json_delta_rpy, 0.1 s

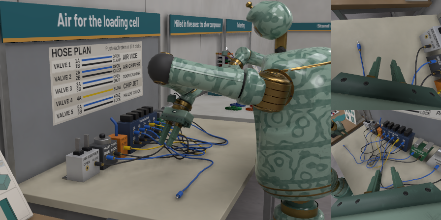R 434 -440 267, 44 63 -64, 82 -57 0, 28. L 440 170 145, 22 52 -82, 93 -38 1, 28. Base. Camera -106 1409 532, 40 -90 -20, -91 -40 0

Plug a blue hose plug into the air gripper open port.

{"left": {"position": {"x": -17.1, "y": 11.3, "z": -3.0}, "rotation": {"roll": 0.1, "pitch": 0.0, "yaw": 6.5}}}
